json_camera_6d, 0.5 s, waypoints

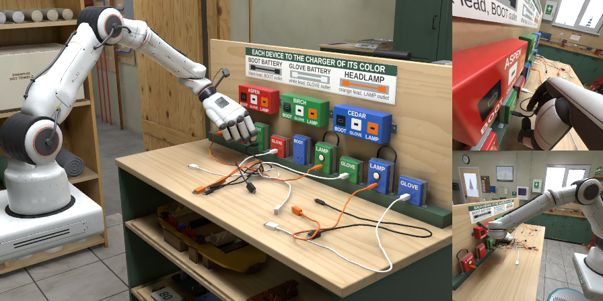R 69 -27 1771, 37 81 45, 53 21 -82, 7, tips 24 46 154, 25 88 156, 9 61 105, -14 57 93, -30 55 84. Base. Camera 570, -2 -95 -30
{"arm": {"position": [0.069, -0.027, 1.771], "rotation": [0.762, -0.542, 0.355, 0.531, 0.209, -0.821], "gripper": 0.007, "thumb": [0.024, 0.046, 0.154], "index": [0.025, 0.088, 0.156], "middle": [0.009, 0.061, 0.105], "ring": [-0.014, 0.057, 0.093], "little": [-0.030, 0.055, 0.084]}, "base": [0.000, 0.000, 0.000]}

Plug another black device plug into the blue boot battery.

{"arm": {"position": [0.088, -0.004, 1.571], "rotation": [0.458, -0.650, 0.607, 0.827, 0.061, -0.559], "gripper": 0.016, "thumb": [0.024, 0.040, 0.154], "index": [0.025, 0.093, 0.156], "middle": [0.009, 0.062, 0.105], "ring": [-0.014, 0.057, 0.093], "little": [-0.029, 0.056, 0.084]}, "base": [0.000, 0.000, 0.000]}
